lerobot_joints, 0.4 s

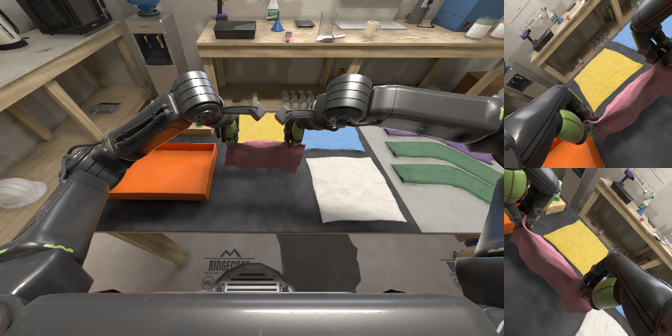R joints 99 47 -90 123 -115 75 -114, 459 -116 144, 0 1 -100, 97 24 0, 0, tips 17 42 122, 21 55 125, 4 53 125, -12 49 122, -28 80 109. L joints 70 26 -56 118 46 -104 60, 468 57 148, 2 0 -100, -98 18 -2, 0, tips 15 -35 124, 24 -45 124, 4 -45 125, -12 -47 122, -27 -49 109. Torso joints 352. Base. Head 0 52. Camera 98 -1 493, 61 0 -79, 0 -100 0
{"right_j1.pos": 98.5, "right_j2.pos": 46.8, "right_j3.pos": -89.5, "right_j4.pos": 122.6, "right_j5.pos": -114.8, "right_j6.pos": 75.1, "right_j7.pos": -113.8, "right_grip.pos": 0, "right_thumb_x.pos": 17.1, "right_thumb_y.pos": 41.9, "right_thumb_z.pos": 122.3, "right_index_x.pos": 21.4, "right_index_y.pos": 55.0, "right_index_z.pos": 125.5, "right_middle_x.pos": 3.9, "right_middle_y.pos": 53.2, "right_middle_z.pos": 124.5, "right_ring_x.pos": -12.2, "right_ring_y.pos": 49.4, "right_ring_z.pos": 121.8, "right_little_x.pos": -27.5, "right_little_y.pos": 80.3, "right_little_z.pos": 109.2, "left_j1.pos": 69.6, "left_j2.pos": 26.1, "left_j3.pos": -55.9, "left_j4.pos": 117.7, "left_j5.pos": 46.2, "left_j6.pos": -104.3, "left_j7.pos": 59.6, "left_grip.pos": 0, "left_thumb_x.pos": 14.9, "left_thumb_y.pos": -35.0, "left_thumb_z.pos": 123.7, "left_index_x.pos": 24.3, "left_index_y.pos": -45.1, "left_index_z.pos": 123.8, "left_middle_x.pos": 3.6, "left_middle_y.pos": -45.1, "left_middle_z.pos": 125.0, "left_ring_x.pos": -12.3, "left_ring_y.pos": -46.9, "left_ring_z.pos": 121.9, "left_little_x.pos": -27.2, "left_little_y.pos": -49.0, "left_little_z.pos": 109.3, "t1.pos": 351.6, "forward.pos": 0.0, "left.pos": 0.0, "turn_left.pos": 0.0, "pan.pos": 0.0, "tilt.pos": 52.1}

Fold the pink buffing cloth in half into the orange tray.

{"right_j1.pos": 100.1, "right_j2.pos": 45.2, "right_j3.pos": -88.2, "right_j4.pos": 117.3, "right_j5.pos": -111.6, "right_j6.pos": 75.0, "right_j7.pos": -117.9, "right_grip.pos": 0, "right_thumb_x.pos": 17.0, "right_thumb_y.pos": 55.4, "right_thumb_z.pos": 117.0, "right_index_x.pos": 20.3, "right_index_y.pos": 42.9, "right_index_z.pos": 120.4, "right_middle_x.pos": 4.2, "right_middle_y.pos": 48.5, "right_middle_z.pos": 122.5, "right_ring_x.pos": -12.2, "right_ring_y.pos": 48.8, "right_ring_z.pos": 121.8, "right_little_x.pos": -27.5, "right_little_y.pos": 79.7, "right_little_z.pos": 109.2, "left_j1.pos": 72.0, "left_j2.pos": 25.0, "left_j3.pos": -54.9, "left_j4.pos": 113.2, "left_j5.pos": 47.4, "left_j6.pos": -103.5, "left_j7.pos": 56.8, "left_grip.pos": 0, "left_thumb_x.pos": 17.0, "left_thumb_y.pos": -53.8, "left_thumb_z.pos": 116.5, "left_index_x.pos": 19.7, "left_index_y.pos": -36.4, "left_index_z.pos": 119.4, "left_middle_x.pos": 4.5, "left_middle_y.pos": -40.3, "left_middle_z.pos": 122.3, "left_ring_x.pos": -12.2, "left_ring_y.pos": -46.8, "left_ring_z.pos": 121.9, "left_little_x.pos": -27.5, "left_little_y.pos": -49.3, "left_little_z.pos": 109.3, "t1.pos": 353.0, "forward.pos": 0.1, "left.pos": 0.0, "turn_left.pos": 0.0, "pan.pos": 0.1, "tilt.pos": 52.1}
